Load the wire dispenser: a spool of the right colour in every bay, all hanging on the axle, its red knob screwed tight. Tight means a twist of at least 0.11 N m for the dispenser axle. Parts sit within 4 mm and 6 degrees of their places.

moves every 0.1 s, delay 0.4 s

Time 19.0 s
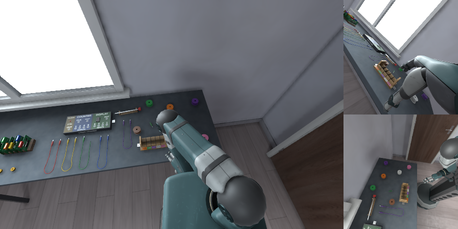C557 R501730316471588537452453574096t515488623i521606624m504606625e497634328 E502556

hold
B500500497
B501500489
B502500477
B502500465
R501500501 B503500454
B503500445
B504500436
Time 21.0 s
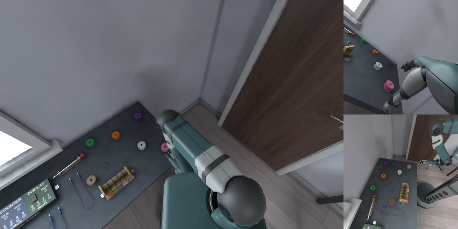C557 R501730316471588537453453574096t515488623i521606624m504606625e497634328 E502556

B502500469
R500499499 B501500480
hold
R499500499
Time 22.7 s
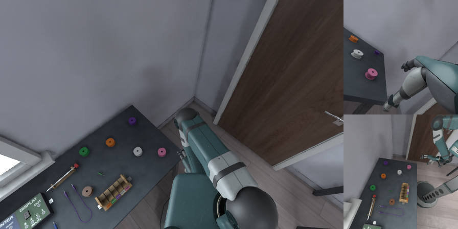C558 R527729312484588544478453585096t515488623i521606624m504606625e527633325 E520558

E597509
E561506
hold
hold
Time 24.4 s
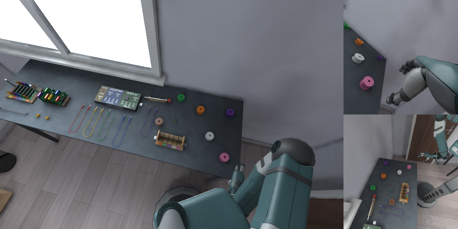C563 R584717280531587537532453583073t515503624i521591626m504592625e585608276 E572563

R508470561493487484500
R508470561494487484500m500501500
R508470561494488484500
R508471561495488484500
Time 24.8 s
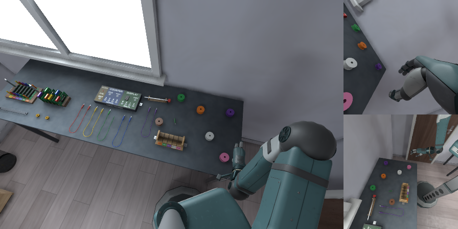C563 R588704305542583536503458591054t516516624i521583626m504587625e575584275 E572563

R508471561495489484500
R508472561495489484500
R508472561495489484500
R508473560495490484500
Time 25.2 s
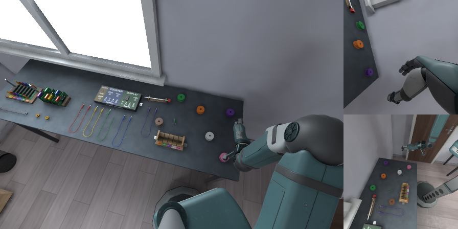C563 R592691330554575538478469592067t515506625i521588626m504588625e568571272 E572563

R508473560495490484500
R507475558496490484500
R506479553496491485500
R505486541497493489500
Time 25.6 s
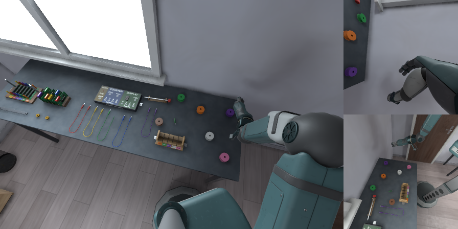C563 R596679355565564542459483590068t515505625i521588626m504588625e565569271 E572563

R503492528498496493500
R501497514500498496500
hold
hold
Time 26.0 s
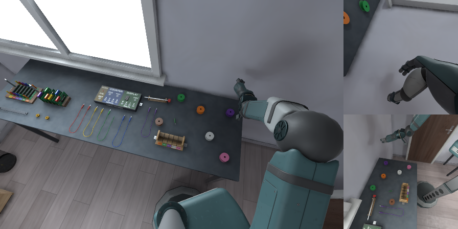C563 R599670377571552547446498584068t515505625i521588626m504588625e564573274 E572563

hold
R500500500500500500500
R500500500
R500501500
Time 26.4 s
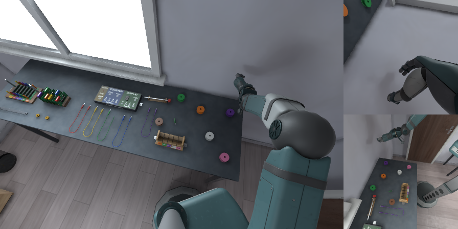C563 R599669381572550548444500583068t515505625i521588626m504588625e564575275 E572563

R500503499e500503500
R500507499e500507500
R500511500e500512500
R500515500e500516500
R500519500e500519500
R500522500e500522501
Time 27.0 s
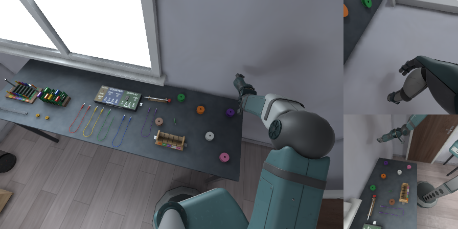C563 R599670381572550548444500583068t515505625i521588626m504588625e564575275 E572563

R500525500e500524501
R500526500e500525501
R500524500e500524501
R500522499e500522500
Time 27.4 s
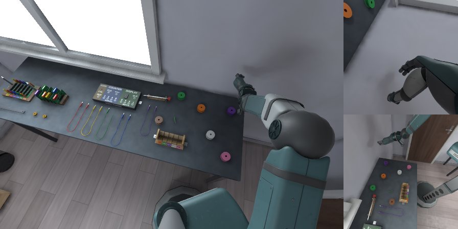C563 R599670381572550548444500583068t515505625i521588626m504588625e564575275 E572563

R500521499e500521500
R500521500e500521500
R500520500e500521500
R500521500e500522500
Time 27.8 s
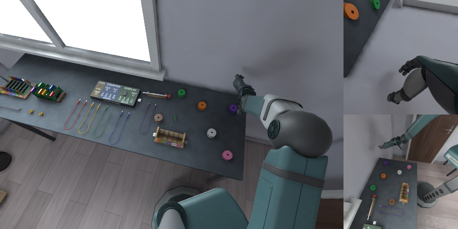C563 R599671381572550548444500583068t515505625i521588626m504588625e564576276 E572563

R500522499e500522500
R500522500e500522500
R500521500e500521500
R500520500e500520500
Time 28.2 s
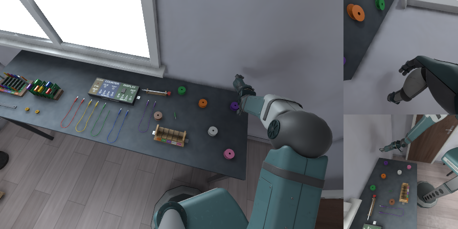C563 R599671381572550548444500583068t515505625i521588626m504588625e564576276 E572563

R500520499e500520500
R500520499e500521500
R500520500e500521499
R500522500e500522500
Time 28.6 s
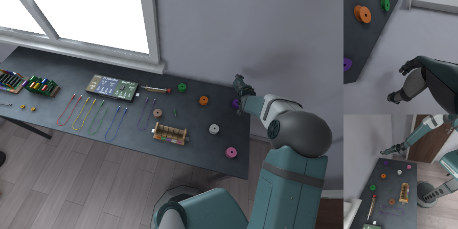C563 R599671381572550548444500583068t515505625i521588626m504588625e564576276 E572563

R500521500e500522500
R500522500e500523500
R500523500e500523500
R500522500e500522500
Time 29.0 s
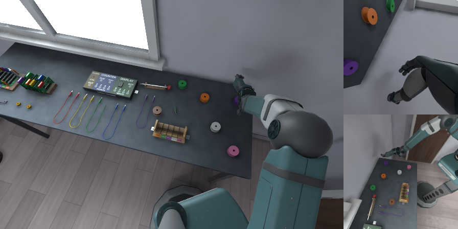C563 R599671381572550548444500583068t515505625i521588626m504588625e564576276 E572563

R500521500e500522500
R500522499e500522500
R500522499e500522500
R500522500e500522500
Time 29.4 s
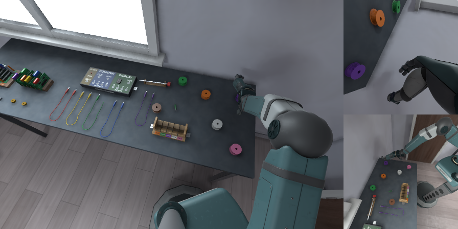C563 R599671381572550548444500583068t515505625i521588626m504588625e564576276 E572563

R500522500e500522500
R500521500e500522500
R500522500e500522500
R500521500e500521500
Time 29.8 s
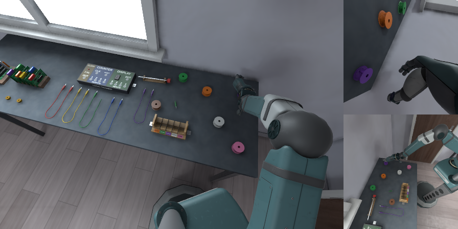C563 R599671381572550548444500583068t515505625i521588626m504588625e564576276 E572563

R500520500e500520500
R500520500e500520500
R500519499e500520499
R500516500e499518498
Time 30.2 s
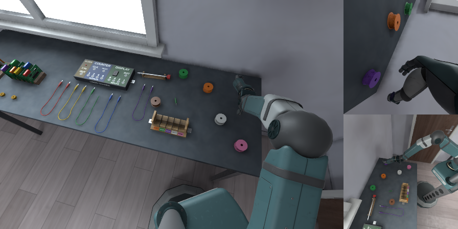C563 R599671381572550548444500583068t515505625i521588626m504588625e564576276 E572563

R500512500e499514498
R500508500e500509499
hold
hold
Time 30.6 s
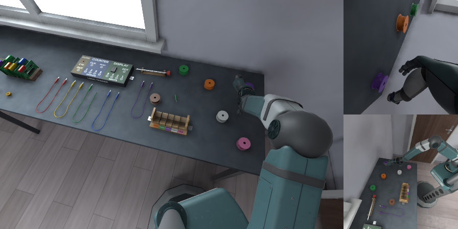C563 R599670381572550548444500583068t515505625i521588626m504588625e564575275 E572563

hold
hold
hold
R504507503
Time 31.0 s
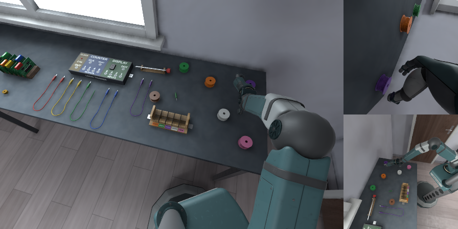C563 R599669381572550548444500583068t515505625i521588626m504588625e563575275 E572563

R508513506500501500500
R512518508
R513519509500502500500
R512518508
R510515507
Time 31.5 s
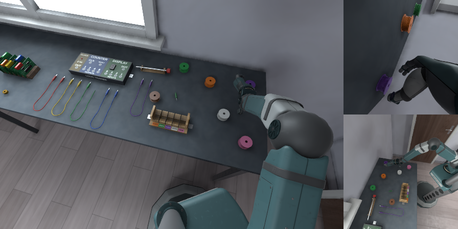C563 R601672382572550548445500583068t515505625i521588626m504588625e564578276 E572563

R506509504
hold
hold
Rt500505500i500496500m500494500
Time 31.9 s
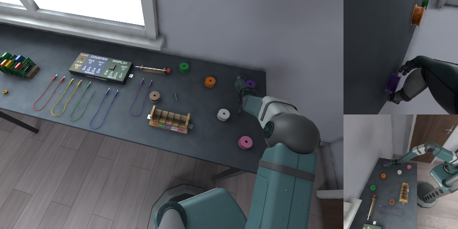C563 R606679386573550546447500584068t515505625i521588626m504588625e567586279 E572563

Rt500511500i500489500m500488500
Rm500488500
Rt500510500i500489500m500488500
Rt500509500i500494500m500495500
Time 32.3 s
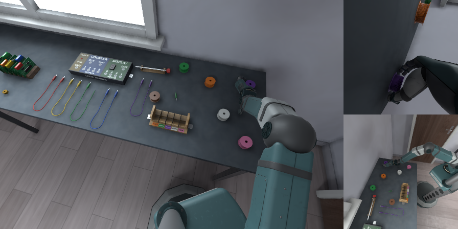C563 R606680386573550546447500585066t515506625i521587626m504587625e567587279 E572563

Rt500497500i500494500m500501500
Rt500501499i500497499m500499499
Rt501505499i500495499m500496499
Rt501512498i500495499m500494499
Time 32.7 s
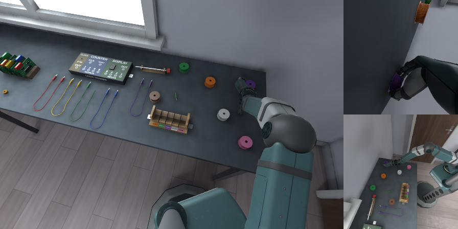C563 R606680386573550546447500585043t515516625i521575626m504574626e567587279 E572563

Rt501512498i500495499
Rt501513498i500493499m500494499
Ri500492499
Rt500512498
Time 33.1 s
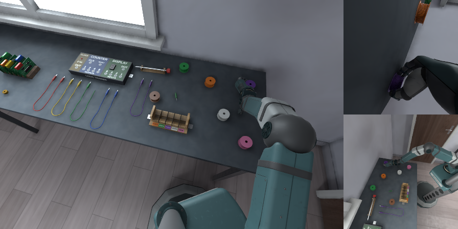C563 R606680386573550546447500585042t515516624i521572625m504574625e567587279 E572563

hold
hold
hold
hold
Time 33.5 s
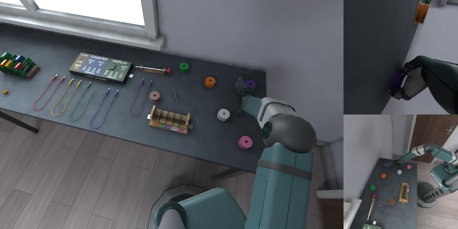C563 R606680386573550546447500585040t515517624i521572626m505573626e567587279 E572563

hold
R501499499
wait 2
R500500500
R500498500
R500490500
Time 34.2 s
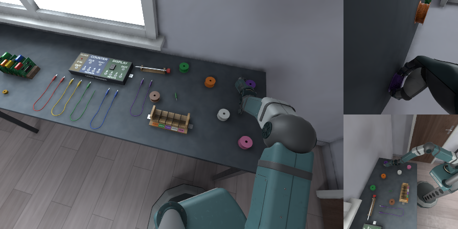C563 R606680386573550546447500585040t515517624i521572626m505573626e567587279 E572563

R499482499500500501500
R492480495501501504500
R483482491503502508500
R467484484504503514500
R454484477505504520500
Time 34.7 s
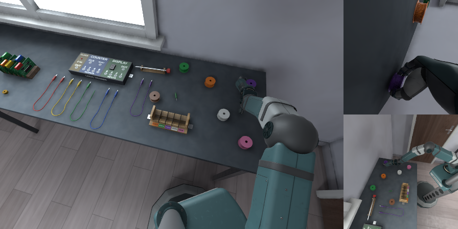C563 R606676386573550546447500585040t515517624i521572626m505573626e567584278 E572563

R445484472506504524500
R442485470506505526500
R440486470505505527500
R439486470504504527500
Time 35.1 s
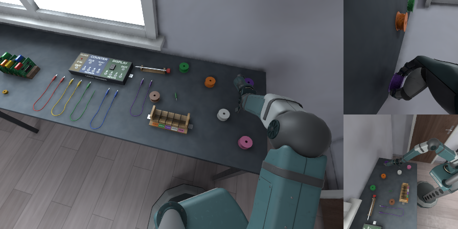C563 R594670380565561546451486586040t515517624i521572626m505573626e562573274 E572563

R439487469503504527500
R439489469503504528500
R439490469502503528500
R438490470501503528500
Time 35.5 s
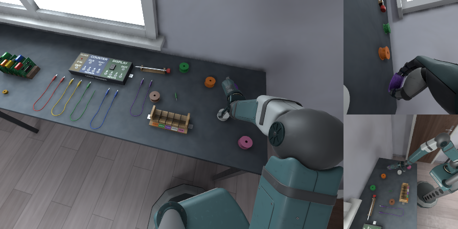C563 R569665367542577548466464587040t515517624i521572626m505573626e553560267 E572563

R438490470500502528500
R438491470499502528500
R438492469498501528500
R438493470497501528500
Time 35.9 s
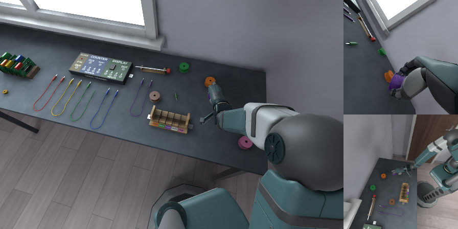C563 R547661356516586549484453587040t515517624i521572626m505573626e546553262 E572563

R440494471496500527500
R445496474495500524500
R457499479495499519500
R470501486497499513500
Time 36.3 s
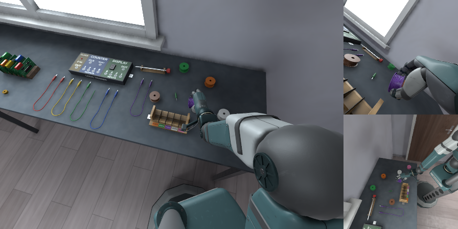C563 R518657342479586547508454588040t515517624i521572626m505573626e536546254 E572563

R484501493
R493501497499500502500
R498500499499500501500
hold
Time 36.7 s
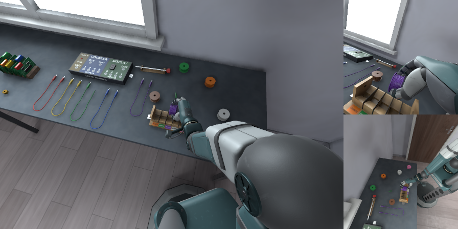C563 R500656333456579542519463591040t515517624i521572626m505573626e530545252 E572563

hold
R501506500499500501500
R501512501498501502500
R501518501498501501500
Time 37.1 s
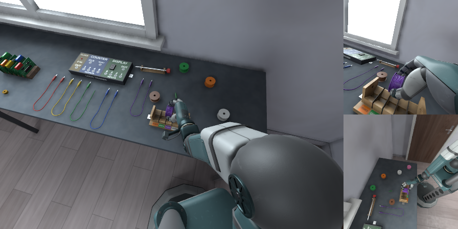C563 R498656332454579541520464591040t515517624i521572626m505573626e529545252 E572563

R501521501
R501520500
R500518500
R500514499
R500512499t501509499i500494499
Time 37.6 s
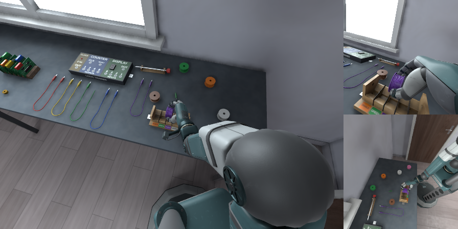C563 R498662332453579540521467592040t515517624i521572626m505573626e528550256 E572563

Rt500503500i500498500m500498500
Rt500499500i500501500m500501500
Rt500497500i500504500m500504500
Rt500495500i500506500m500506500
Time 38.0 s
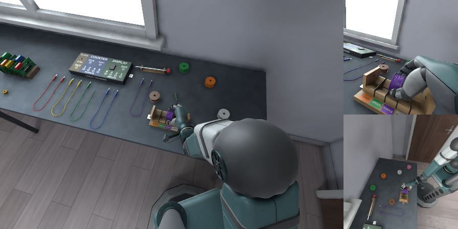C563 R499669332453579540521466592040t515517624i521572626m505573626e527554261 E572563

Rt500490500i500514499m500512499
Rt500495500i500511499m500509499
Ri500506500m500505500
hold
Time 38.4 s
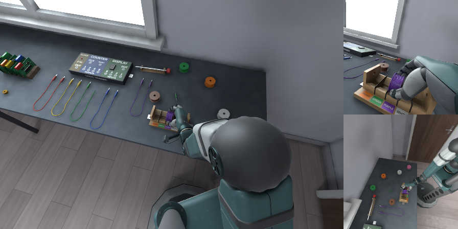C563 R499670332453579540521466592045t515515624i521574626m505576626e527555262 E572563

Rm500499500
hold
hold
R500491500t500497500i500504500m500504500
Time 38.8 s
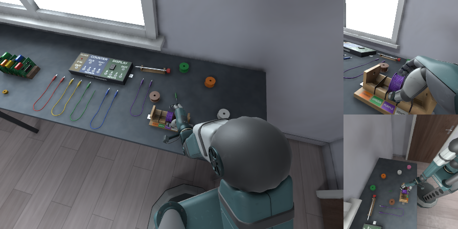C563 R499670332453579540521466592061t515509624i521585626m504585625e527555262 E572563

R501481500
R502475499500500499500i500503500
R504476498501499496500
R508481498503496489500
R512486498504493483500
R515491501505491478500
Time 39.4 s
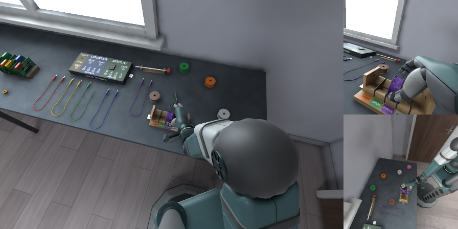C563 R499665332454579540521466592066t515507624i521588626m504588625e528550257 E572563

R515493506506490474500
R513496514507489473500
R511499520507488473500
R508502526506488473500
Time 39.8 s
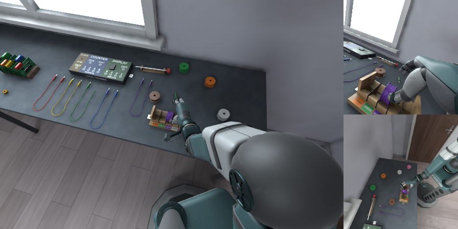C563 R503658332465585541509460591067t515506624i521588626m504588625e531545251 E572563

R506503533506488473500
R505504540506488473500
R503505546506488473500
R502506553505488473500
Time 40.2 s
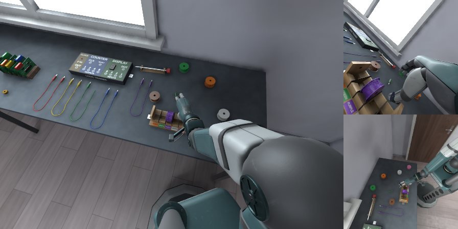C563 R509657338492589546477454586067t515506624i521588626m504588625e532545252 E572563

R500508558505488473500
R499509562505488474500
R498510563505489476500
R498510564505490478500
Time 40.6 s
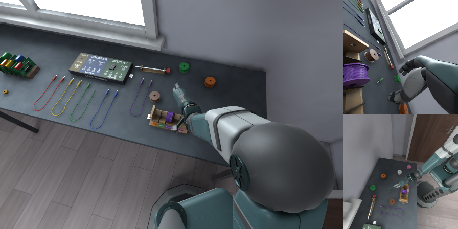C563 R511659356517583554447462575067t515506624i521588626m504588625e531553261 E572563

R498512564505491480500
R498513560505492482500
R498515553504493485500
R498514538503495489500
